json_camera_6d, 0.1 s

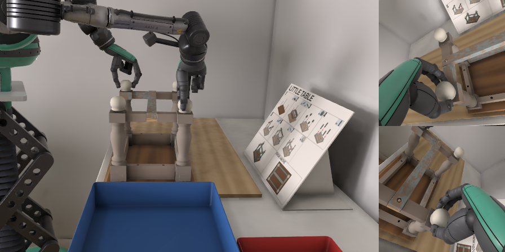R -14 -60 974, -4 96 28, -4 -28 96, 31, tips 17 24 124, 24 69 125, 6 72 125, -10 41 56, -21 41 51. L -214 -142 1236, -3 96 27, -93 7 -36, 32, tips 16 -23 124, 24 -70 126, 6 -69 125, -10 -41 57, -22 -41 51. Base. Camera 459, 4 -96 -27
{"right": {"position": [-0.014, -0.060, 0.974], "rotation": [-0.998, -0.025, -0.050, -0.041, -0.280, 0.959], "gripper": 0.031, "thumb": [0.017, 0.024, 0.124], "index": [0.024, 0.069, 0.125], "middle": [0.006, 0.072, 0.125], "ring": [-0.010, 0.041, 0.056], "little": [-0.021, 0.041, 0.051]}, "left": {"position": [-0.214, -0.142, 1.236], "rotation": [0.366, 0.267, -0.892, -0.930, 0.071, -0.361], "gripper": 0.032, "thumb": [0.016, -0.023, 0.124], "index": [0.024, -0.070, 0.126], "middle": [0.006, -0.069, 0.125], "ring": [-0.010, -0.041, 0.057], "little": [-0.022, -0.041, 0.051]}, "base": [0.000, 0.000, 0.000]}

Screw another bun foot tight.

{"right": {"position": [-0.013, -0.061, 0.974], "rotation": [-0.996, -0.016, -0.084, -0.076, -0.281, 0.957], "gripper": 0.018, "thumb": [0.017, 0.025, 0.124], "index": [0.024, 0.070, 0.125], "middle": [0.005, 0.072, 0.125], "ring": [-0.010, 0.040, 0.056], "little": [-0.022, 0.041, 0.052]}, "left": {"position": [-0.213, -0.143, 1.238], "rotation": [0.390, 0.265, -0.882, -0.920, 0.078, -0.384], "gripper": 0.019, "thumb": [0.017, -0.023, 0.124], "index": [0.024, -0.070, 0.127], "middle": [0.006, -0.068, 0.125], "ring": [-0.010, -0.041, 0.057], "little": [-0.021, -0.041, 0.052]}, "base": [0.000, 0.000, 0.000]}
